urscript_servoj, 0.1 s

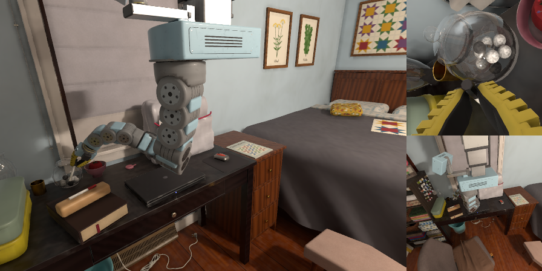R joints 58 7 28 29 56 -26 64, 400 -567 139, 48 -55 -68, -83 -5 -55, 7. Torso joints 419. Base. Camera 470 586 596, -57 -76 -32, -79 61 -3
servoj([1.0137, 0.1213, 0.4912, 0.5105, 0.9694, -0.4540, 1.1102])
rq_move(236)
set_torso([0.419])
set_base([0.000, 0.000, 0.0000])

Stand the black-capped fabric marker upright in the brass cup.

servoj([0.8918, 0.1326, 0.5112, 0.5017, 0.9035, -0.4694, 1.0422])
rq_move(251)
